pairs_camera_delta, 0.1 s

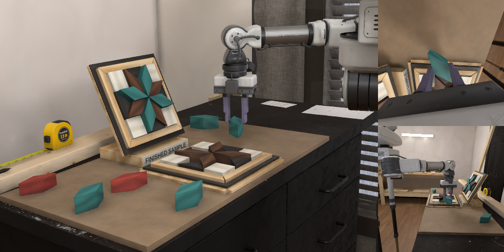R 131 -22 1453, 4 96 26, 94 5 -34, 37. Base. Camera 460, -4 -97 -25

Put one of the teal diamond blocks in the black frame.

position x=-15 y=+10 z=-54 rotation rx=-0.8 ry=-6.0 rz=-1.8 grip=-8
